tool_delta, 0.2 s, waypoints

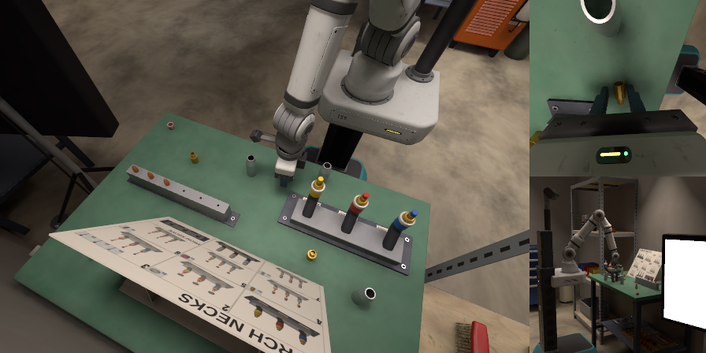R 66 596 377, 0 100 0, 25 0 97, 34. Base. Camera 609, 1 84 54, 100 -1 0

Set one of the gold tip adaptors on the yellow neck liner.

R500500500500499500466
